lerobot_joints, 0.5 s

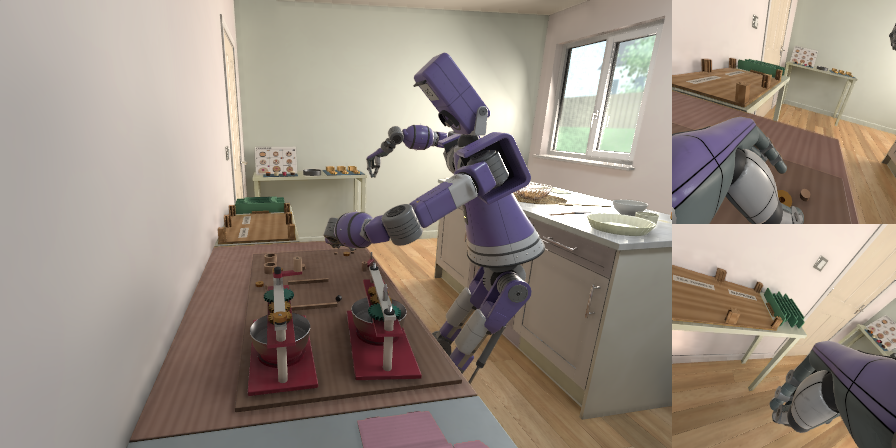R joints 85 107 -58 114 75 -67 44, 374 -519 275, 0 0 -100, 86 -50 0, 0, tips 15 42 124, 23 51 126, 6 51 125, -10 41 60. L joints 79 27 -82 74 122 -41 -15, 478 -58 57, -48 -53 -70, -71 70 -5, 28, tips 14 -16 124, 15 -74 125, 6 -43 74, -10 -40 66. Torso joints 486. Base. Camera 390 1323 542, 9 -96 -28, -100 -9 0
{"right_j1.pos": 84.6, "right_j2.pos": 107.0, "right_j3.pos": -58.2, "right_j4.pos": 114.2, "right_j5.pos": 75.0, "right_j6.pos": -66.8, "right_j7.pos": 43.7, "right_grip.pos": 0, "right_thumb_x.pos": 14.8, "right_thumb_y.pos": 41.8, "right_thumb_z.pos": 124.4, "right_index_x.pos": 23.2, "right_index_y.pos": 50.7, "right_index_z.pos": 125.5, "right_middle_x.pos": 6.2, "right_middle_y.pos": 50.6, "right_middle_z.pos": 125.0, "right_ring_x.pos": -9.9, "right_ring_y.pos": 41.3, "right_ring_z.pos": 60.2, "left_j1.pos": 78.6, "left_j2.pos": 27.5, "left_j3.pos": -82.0, "left_j4.pos": 73.7, "left_j5.pos": 122.1, "left_j6.pos": -40.9, "left_j7.pos": -15.1, "left_grip.pos": 29, "left_thumb_x.pos": 13.6, "left_thumb_y.pos": -15.8, "left_thumb_z.pos": 124.4, "left_index_x.pos": 14.8, "left_index_y.pos": -73.7, "left_index_z.pos": 125.3, "left_middle_x.pos": 6.4, "left_middle_y.pos": -43.4, "left_middle_z.pos": 74.0, "left_ring_x.pos": -9.9, "left_ring_y.pos": -40.1, "left_ring_z.pos": 65.6, "t1.pos": 486.3, "forward.pos": 0.0, "left.pos": 0.0, "turn_left.pos": 0.0}

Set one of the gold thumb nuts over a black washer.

{"right_j1.pos": 84.5, "right_j2.pos": 107.0, "right_j3.pos": -58.3, "right_j4.pos": 114.2, "right_j5.pos": 74.9, "right_j6.pos": -66.8, "right_j7.pos": 43.8, "right_grip.pos": 0, "right_thumb_x.pos": 15.0, "right_thumb_y.pos": 46.1, "right_thumb_z.pos": 123.0, "right_index_x.pos": 22.7, "right_index_y.pos": 48.7, "right_index_z.pos": 124.9, "right_middle_x.pos": 6.3, "right_middle_y.pos": 49.0, "right_middle_z.pos": 124.8, "right_ring_x.pos": -9.9, "right_ring_y.pos": 41.4, "right_ring_z.pos": 60.2, "left_j1.pos": 81.5, "left_j2.pos": 28.9, "left_j3.pos": -83.0, "left_j4.pos": 76.9, "left_j5.pos": 122.0, "left_j6.pos": -40.9, "left_j7.pos": -11.4, "left_grip.pos": 25, "left_thumb_x.pos": 14.9, "left_thumb_y.pos": -19.0, "left_thumb_z.pos": 124.5, "left_index_x.pos": 14.8, "left_index_y.pos": -73.3, "left_index_z.pos": 125.9, "left_middle_x.pos": 6.4, "left_middle_y.pos": -43.5, "left_middle_z.pos": 74.2, "left_ring_x.pos": -9.9, "left_ring_y.pos": -40.2, "left_ring_z.pos": 64.9, "t1.pos": 486.7, "forward.pos": 0.0, "left.pos": 0.0, "turn_left.pos": 0.0}
